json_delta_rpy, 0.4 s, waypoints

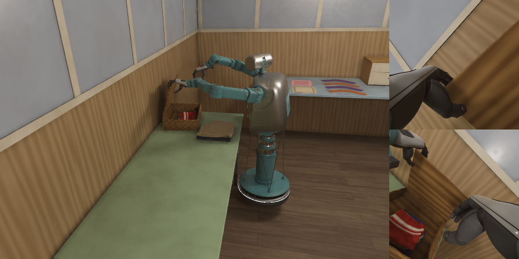R 634 -24 363, 20 6 -98, 94 25 21, 35, tips 15 22 124, 21 72 125, 4 72 125. L 739 275 350, 69 19 -70, -68 -19 -71, 47, tips 15 -16 124, 21 -78 125, 4 -78 125. Base. Camera -298 2243 1040, 36 -83 -43, -92 -38 -3

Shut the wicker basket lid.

{"right": {"position": {"x": 1.1, "y": 31.4, "z": -0.3}, "rotation": {"roll": -0.5, "pitch": 0.9, "yaw": 0.0}, "grip": 0.35, "thumb": {"thumb_x": 0.1, "thumb_y": 0.5, "thumb_z": 0.1}, "index": {"index_x": 0.0, "index_y": -0.1, "index_z": -0.4}, "middle": {"middle_x": 0.0, "middle_y": -0.3, "middle_z": 0.0}}, "left": {"position": {"x": -58.3, "y": -15.8, "z": -30.7}, "rotation": {"roll": 1.5, "pitch": -4.3, "yaw": -0.1}, "thumb": {"thumb_x": 0.1, "thumb_y": 0.3, "thumb_z": 0.0}, "index": {"index_x": 0.0, "index_y": 0.3, "index_z": 0.0}, "middle": {"middle_x": 0.0, "middle_y": -0.1, "middle_z": 0.0}}, "base": {"forward": 0.0, "left": -0.1, "turn_left": 0.0}}
